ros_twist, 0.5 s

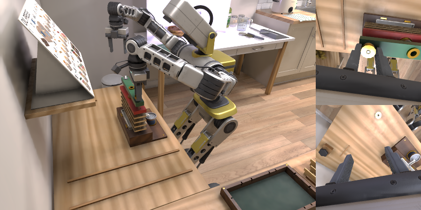R 420 -219 1098, 0 0 -100, -83 56 0, 67. L 443 184 1053, 0 0 -100, -11 -99 0, 29. Base. Camera 673 941 1539, -32 -76 -56, -93 38 2

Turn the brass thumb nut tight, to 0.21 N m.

right_twist: {linear: {x: 0.000, y: 0.000, z: 0.000}, angular: {x: 0.00, y: 0.00, z: 0.00}}
right_gripper: {position: 0.067}
left_twist: {linear: {x: -0.002, y: 0.000, z: 0.002}, angular: {x: -0.01, y: 0.00, z: -0.53}}
left_gripper: {position: 0.044}
cmd_vel: {linear: {x: 0.000, y: 0.000}, angular: {z: 0.000}}
